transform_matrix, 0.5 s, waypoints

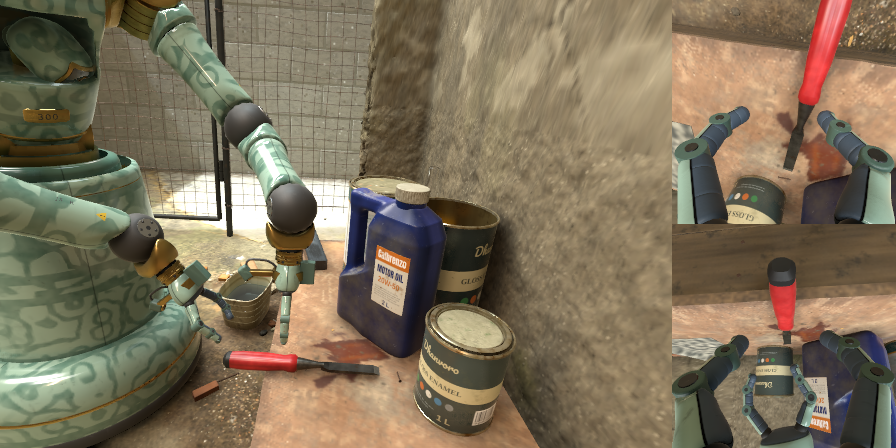R 441 100 72, 51 41 -76, -67 74 -4, 45, tips 0 -28 96, 0 28 97. L 524 151 88, 13 -16 -98, -73 65 -21, 43, tips 0 27 97, 0 -27 97. Camera 850 -117 413, -63 69 -36, 72 69 6
right matrix: -0.546 -0.668 0.505 0.441 -0.528 0.743 0.411 0.100 -0.650 -0.042 -0.759 0.072; gripper: 0.045; thumb: 0.000 -0.028 0.096; index: 0.000 0.028 0.097
left matrix: -0.671 -0.730 0.130 0.524 -0.741 0.652 -0.163 0.151 0.034 -0.206 -0.978 0.088; gripper: 0.043; thumb: 0.000 0.027 0.097; index: 0.000 -0.027 0.097

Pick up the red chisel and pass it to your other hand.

right matrix: -0.544 -0.661 0.516 0.460 -0.516 0.749 0.416 0.113 -0.661 -0.040 -0.749 0.043; thumb: 0.000 -0.029 0.096
left matrix: -0.364 -0.911 0.195 0.573 -0.886 0.275 -0.374 0.112 0.287 -0.308 -0.907 0.162
